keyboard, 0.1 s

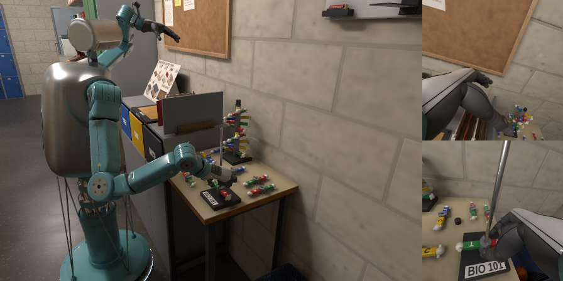R 36 527 849, 4 87 50, 100 -1 -7, 25, tips 15 19 124, 15 74 126, 6 44 67. L -197 47 1353, 65 55 -53, -61 -4 -79, 96, tips 15 12 123, 21 -106 124, 4 -106 125. Base. Camera 595, 0 38 92, 100 0 0

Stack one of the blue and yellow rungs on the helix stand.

R> a1 r18 s9 z8 middle 0 0 1
